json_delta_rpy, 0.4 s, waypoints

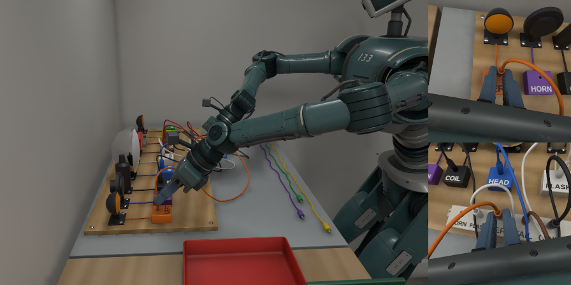R 574 22 67, 65 29 -70, 42 -91 1, 11. L 645 321 68, 70 -7 -71, -9 -100 0, 11. Base. Camera 514 1242 494, 1 -95 -30, -100 -1 0

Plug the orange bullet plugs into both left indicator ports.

{"right": {"position": {"x": -0.1, "y": -0.1, "z": -14.1}, "rotation": {"roll": -0.1, "pitch": 0.4, "yaw": 0.0}, "grip": 0.00}, "left": {"position": {"x": -0.5, "y": 0.0, "z": -14.4}, "rotation": {"roll": -0.1, "pitch": 0.5, "yaw": 0.0}, "grip": 0.00}}
